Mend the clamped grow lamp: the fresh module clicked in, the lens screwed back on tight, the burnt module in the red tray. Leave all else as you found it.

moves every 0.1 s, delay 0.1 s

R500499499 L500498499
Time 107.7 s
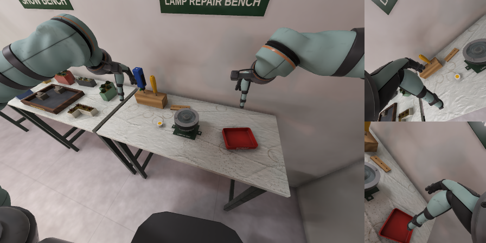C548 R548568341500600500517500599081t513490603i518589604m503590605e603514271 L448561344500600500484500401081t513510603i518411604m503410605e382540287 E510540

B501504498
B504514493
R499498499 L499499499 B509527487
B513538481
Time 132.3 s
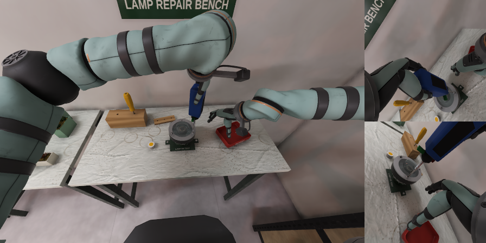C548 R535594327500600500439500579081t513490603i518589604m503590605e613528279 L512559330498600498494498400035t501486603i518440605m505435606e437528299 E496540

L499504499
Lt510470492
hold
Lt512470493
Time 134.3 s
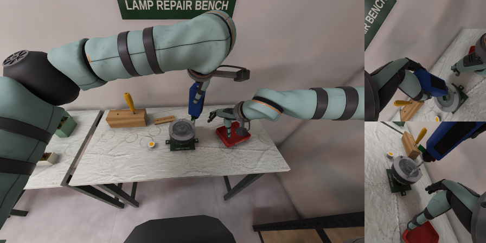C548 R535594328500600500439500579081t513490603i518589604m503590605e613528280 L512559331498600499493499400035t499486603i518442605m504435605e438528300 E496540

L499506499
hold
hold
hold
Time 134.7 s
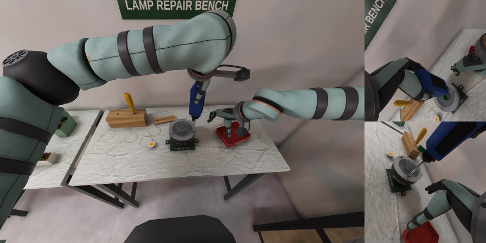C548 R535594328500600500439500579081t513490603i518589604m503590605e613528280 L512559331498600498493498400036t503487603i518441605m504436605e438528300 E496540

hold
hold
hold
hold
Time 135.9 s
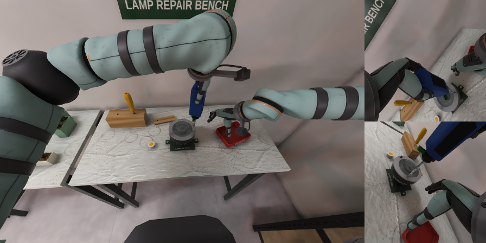C548 R535594328500600500439500579081t513490603i518589604m503590605e613528280 L512559330498600498494498400036t504487604i518441605m504436605e438527299 E496540

hold
hold
hold
L499503499
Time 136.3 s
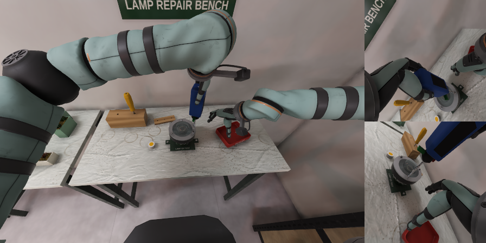C548 R535594328500600500439500579081t513490603i518589604m503590605e613528280 L512559330498600498494498400036t504487604i518441605m504436605e438527300 E496540

L499497499
L498491501
L498485507
L497483513
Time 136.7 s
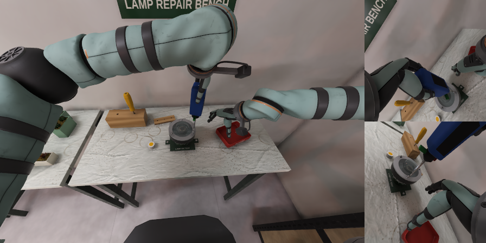C548 R535594327500600500439500579081t513490603i518589604m503590605e613527279 L512556332498600498494498400036t507487604i518440605m503437605e438526298 E496540

L493488524t505467490i499521493
L487494534
L476500532e492518504
L469504523
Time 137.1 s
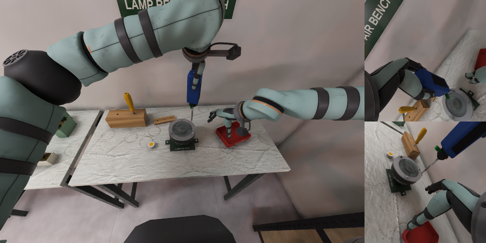C548 R534594327500600500439500579081t513490603i518589604m503590605e613528279 L506554345498600498493497400036t506487604i519441605m504437605e436530299 E496540

L475506512
L486507504
L495504499t505467490
hold
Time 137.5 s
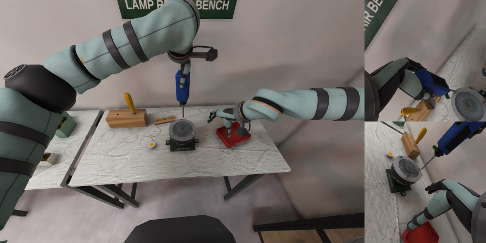C548 R535594327500600500439500579081t513490603i518589604m503590605e614528279 L499557348498600498493498400036t506487604i519441605m504436605e432533300 E496540

L500498499
hold
hold
L496498498
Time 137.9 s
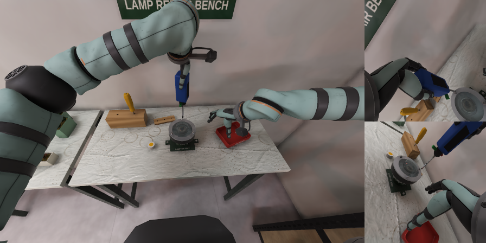C548 R535594327500600500439500579081t513490603i518589604m503590605e613528279 L499558349498600498493498400036t504487604i519441605m504436606e431534300 E496540

L494499498
L495499498
hold
hold
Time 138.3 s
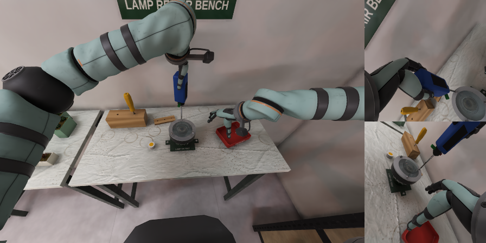C548 R535594327500600500439500579081t513490603i518589604m503590605e613528279 L498558349498600498494498400036t504487604i519441605m504436606e430534300 E496540

hold
L499499498
L499500498
L499501498
L499502498
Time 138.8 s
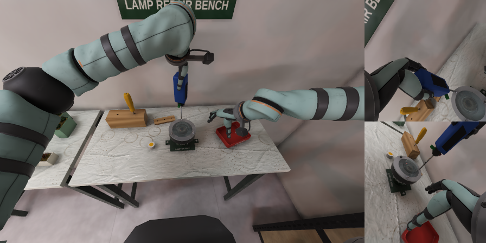C548 R535594327500600500439500579081t513490603i518589604m503590605e613528279 L498559348498600498494498400036t504487604i519441605m504436606e430535300 E496540

L499503498t505468491i498520493m501512496
L499504498
L499505499
hold
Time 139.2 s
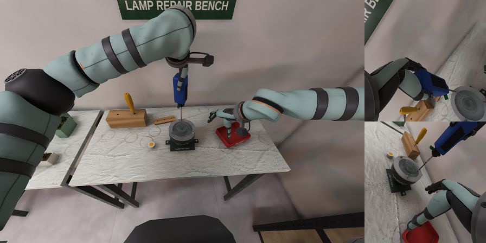C548 R535594328500600500439500579081t513490603i518589604m503590605e613528280 L498560349498600499494499400035t501486603i519441605m505436605e429535300 E496540

Lt511469492
hold
hold
hold
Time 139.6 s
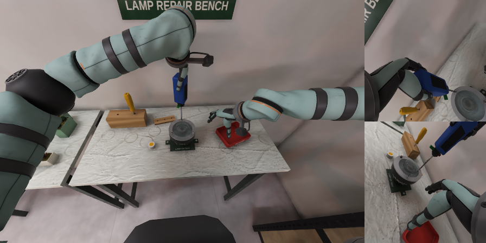C548 R535594328500600500439500579081t513490603i518589604m503590605e613528280 L498560349498600499493499400035t501486603i518441605m505436605e430536300 E496540

L499504499
Lt512468492m499512497
hold
hold
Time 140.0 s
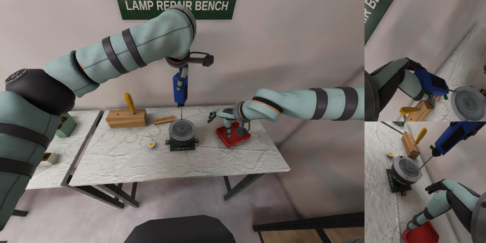C548 R535594328500600500439500579081t513490603i518589604m503590605e613528280 L498560349498600499493499400035t502487603i518441605m505436605e430535300 E496540

hold
hold
hold
hold
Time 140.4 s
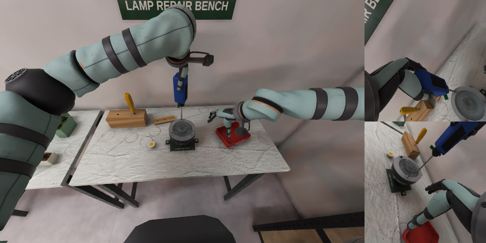C548 R535594328500600500439500579081t513490603i518589604m503590605e613528280 L498559349498600499493499400036t502487603i518441605m505436605e430535301 E496540

hold
hold
hold
hold
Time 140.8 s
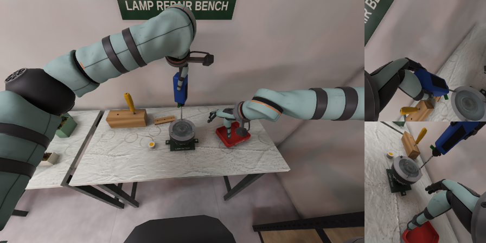C548 R535594328500600500439500579081t513490603i518589604m503590605e613528280 L498559349498600499493499400036t502487603i518441605m505436605e430535301 E496540

Lt512467491
hold
hold
hold
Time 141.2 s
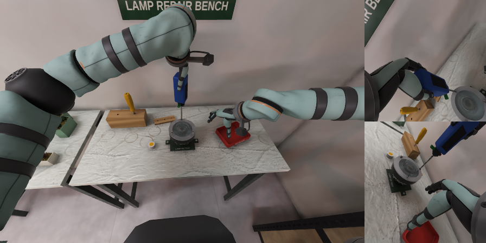C548 R535594328500600500439500579081t513490603i518589604m503590605e613528280 L498559349498600499493499400036t504487603i518441605m504436605e430535301 E496540

hold
hold
hold
hold
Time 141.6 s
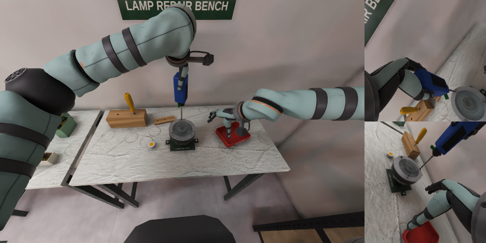C548 R535594328500600500439500579081t513490603i518589604m503590605e613528280 L498559349498600499493498400036t504487604i518441605m504437605e430535301 E496540

hold
hold
hold
hold
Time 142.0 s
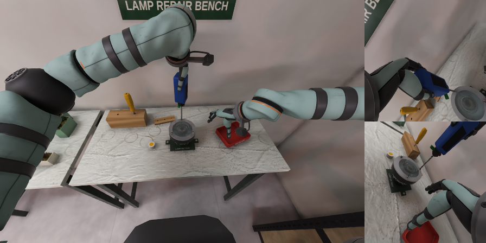C548 R535594328500600500439500579081t513490603i518589604m503590605e613528280 L498559349498600499493498400036t505487604i518441605m504437605e430535301 E496540

hold
hold
hold
hold
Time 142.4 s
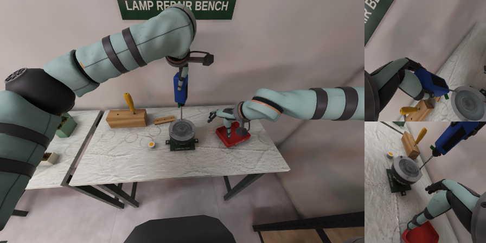C548 R535594328500600500439500579081t513490603i518589604m503590605e613528280 L498559349498600498493498400036t505487604i518441605m504437605e430535301 E496540

hold
L499505500
L499504500
hold
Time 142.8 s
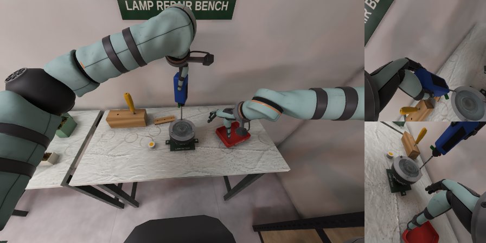C548 R535594328500600500439500579081t513490603i518589604m503590605e613528280 L498559349498600498493498400036t505487604i518441605m504437605e430535301 E496540

hold
hold
L498504499
Lt508467490
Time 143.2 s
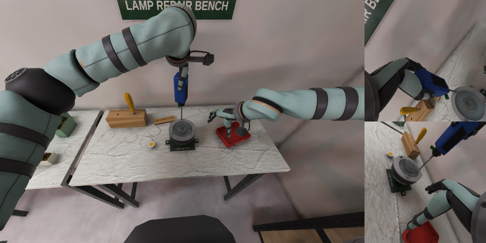C548 R535594328500600500439500579081t513490603i518589604m503590605e613528280 L498559349498600498493498400036t505487604i518441605m504437605e430535300 E496540

R498499500t500502501i500498501m500497500 L499502499
R493499501t500508501i500492501m500492500 L499495499
R485499502t500511501i500489501m500488500 L498485500
R472498504t500507500i500495500m500494500 L490472501500500500500
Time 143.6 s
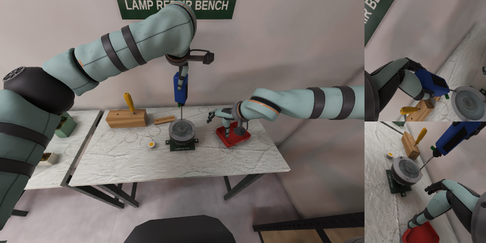C548 R533594328500600500439500579077t513495604i518583606m503584605e612528281 L498558349498600498494498400036t505487604i518441605m504436605e430534300 E496540

R460497506t500505500i500496500m500495500 L481465503
R454498507t500504500m500498500 L466470508
R452498508t500514501i500490501m500494500 L453479512
R453498508t500503500i500499500m500499500e460502527 L448486514
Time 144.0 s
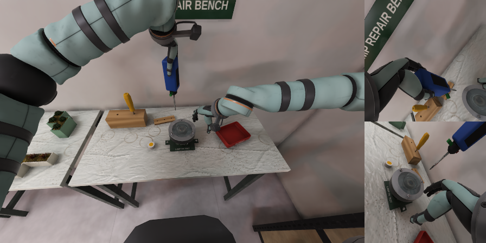C548 R513594332500600500439501579060t513504605i518576606m503577605e596529296 L484545353498600498493498400036t506487604i518440605m504436605e422528297 E496540

R457499507t500498500e462501522 L451489514t506467490
R469499505i500503499m500501500 L463492510
R482498502 L477494505
R493498500 L491495501
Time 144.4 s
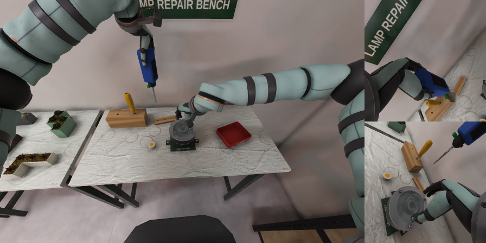C548 R500594334501600499439501580061t513503605i518576605m503577605e586529301 L469542357498600498493498400036t505487604i518441605m504436605e415529295 E496540

L499497499
hold
hold
hold
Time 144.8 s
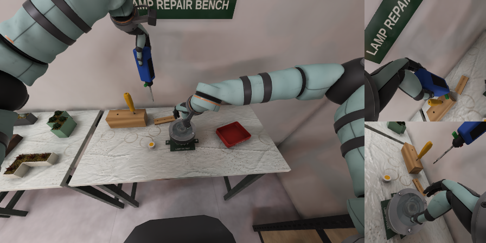C548 R498594335500600500439500579062t513502605i518576605m503577605e583530303 L467542358498600498493498400036t505487603i518441605m504436605e413530294 E496540

hold
R500498498
R500498498
L501498498
hold
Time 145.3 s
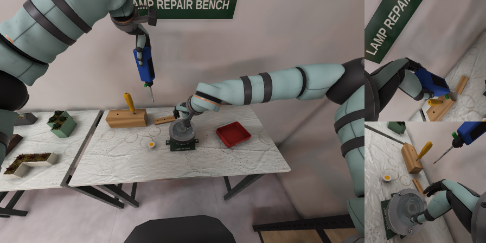C548 R498594335500600500439500579062t513502605i518576605m503577605e583529302 L467542358498600498493498400036t505487603i518441605m504436605e413530294 E496540

hold
Lt506468491
R500504499
R500512499 L500497498
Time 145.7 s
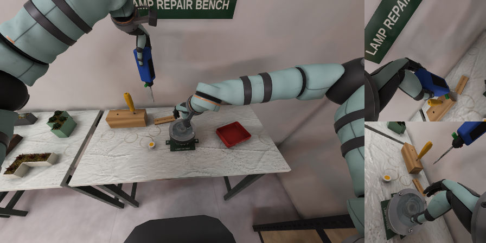C548 R498594335500600500439500579062t513502605i518576605m503577605e583530303 L467542358498600498493498400036t504487603i518441605m504436605e413530294 E496540

R500517499
R500518499
R500513499
R500505498
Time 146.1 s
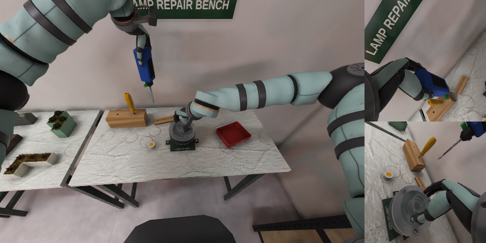C548 R498601335500600500439500579062t513502605i518576605m503577605e583534304 L467542358498600498493498400036t504487603i518441605m504436605e413530294 E496540

hold
hold
Rt500504500i500494500m500495500
hold
